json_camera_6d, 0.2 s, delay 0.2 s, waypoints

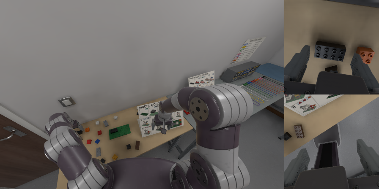R 124 222 634, 0 72 69, 100 -1 1, 94. L -584 325 847, 0 71 70, 94 -24 24, 81. Base. Camera 867, 0 -72 -69
{"right": {"position": [0.124, 0.222, 0.634], "rotation": [-0.014, -0.692, 0.722, 1.000, -0.009, 0.010], "gripper": 0.094}, "left": {"position": [-0.584, 0.325, 0.847], "rotation": [-0.342, -0.657, 0.672, 0.940, -0.242, 0.242], "gripper": 0.081}, "base": [0.000, 0.000, 0.000]}

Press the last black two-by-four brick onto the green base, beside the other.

{"right": {"position": [0.124, 0.222, 0.634], "rotation": [-0.014, -0.692, 0.722, 1.000, -0.009, 0.011], "gripper": 0.094}, "left": {"position": [-0.586, 0.337, 0.851], "rotation": [-0.343, -0.657, 0.671, 0.939, -0.242, 0.243], "gripper": 0.080}, "base": [0.000, 0.000, 0.000]}
